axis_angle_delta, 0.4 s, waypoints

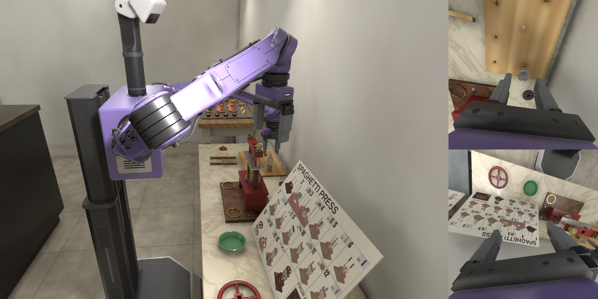R 438 -312 411, 0 0 -100, -41 91 0, 94. L 602 184 118, 0 0 -100, 100 -3 0, 49. Base. Camera 229 -991 673, 12 90 -41, 99 -12 1

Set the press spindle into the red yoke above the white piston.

right position: 0.0 0.0 0.0
left position: 0.1 -0.1 -4.9; rotation: -0.15 -0.90 0.41 0.1
